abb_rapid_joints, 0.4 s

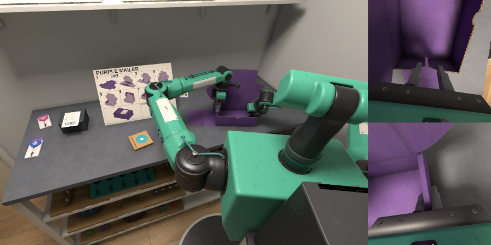R joints 95 31 -106 102 -116 66 -106, 663 -97 20, 47 5 -88, 10 -100 -1, 9. L joints 90 29 -87 88 93 -95 -29, 625 119 80, -7 0 -100, -100 -4 7, 36. Torso joints 508. Base. Camera -258 271 747, 74 3 -67, 8 -100 4
T_ROB_R: MoveAbsJ [94.8,30.8,-105.7,101.6,-116.4,65.7,-106.1], vmax, fine, tool0;
T_ROB_R: g_MoveTo 8.9;
T_ROB_L: MoveAbsJ [89.9,28.8,-86.9,87.6,93.3,-95.0,-28.9], vmax, fine, tool0;
T_ROB_L: g_MoveTo 36.1;
Set_torso [507.8];
Set_base [0.0,0.0,0.0];

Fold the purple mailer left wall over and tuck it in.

T_ROB_R: MoveAbsJ [94.0,30.8,-106.3,102.2,-119.7,64.7,-104.1], vmax, fine, tool0;
T_ROB_R: g_MoveTo 0.0;
T_ROB_L: MoveAbsJ [92.3,33.9,-85.4,94.0,91.7,-95.5,-14.0], vmax, fine, tool0;
T_ROB_L: g_MoveTo 22.3;
Set_base [0.1,-0.1,0.0];
